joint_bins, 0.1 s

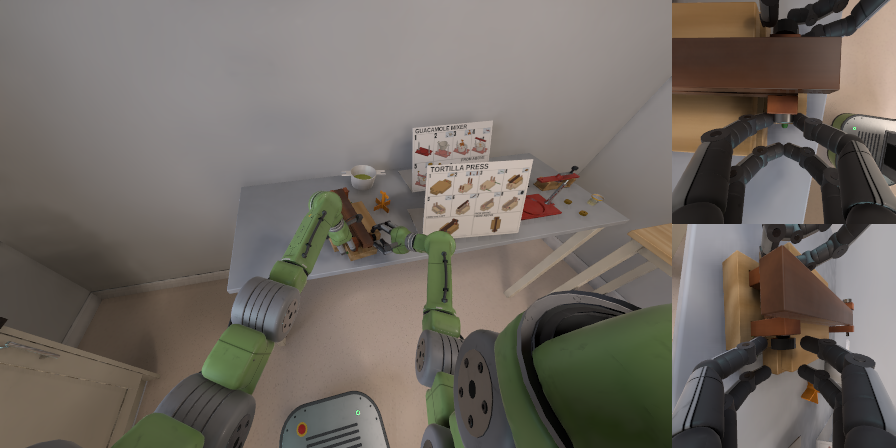R joints 29 -24 76 40 72 -77 -34, 604 -293 71, 72 39 -57, 60 7 80, 35, tips 19 -25 147, 18 26 146, -18 24 146, -18 -23 146. L joints -31 29 49 17 41 -96 66, 589 -164 69, 10 -30 -95, -99 -12 -7, 18, tips 18 16 147, 18 -18 146, -18 -6 142, -18 6 142. Torso joints 734. Base. Camera 110 -19 730, 66 -15 -74, -22 -98 0

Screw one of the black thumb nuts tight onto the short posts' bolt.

128 127 129 129 128 128 128 69 128 128 128 128 128 128 128 128 128 128 128 128 128 128 129 128 128 128 128 8 128 128 128 128 128 128 128 128 128 128 128 128 128 128 128 128
